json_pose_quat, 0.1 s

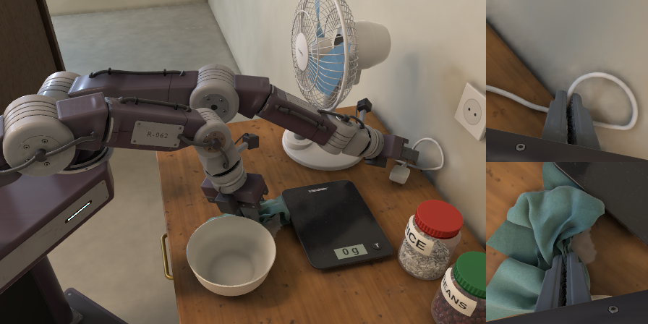R 424 287 18, 23 20 -95, 96 8 26, 4. L 631 656 40, 49 71 -50, 85 -29 43, 5. Camera 729 -243 711, -40 65 -65, 85 53 0
{"right": {"position": [0.424, 0.287, 0.018], "rotation": [0.021, 0.659, 0.736, 0.155], "gripper": 0.004}, "left": {"position": [0.631, 0.656, 0.040], "rotation": [0.110, -0.638, -0.585, -0.488], "gripper": 0.005}}

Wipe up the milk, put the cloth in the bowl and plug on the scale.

{"right": {"position": [0.410, 0.284, 0.019], "rotation": [0.017, 0.633, 0.760, 0.145], "gripper": 0.006}, "left": {"rotation": [0.110, -0.638, -0.585, -0.489], "gripper": 0.000}}
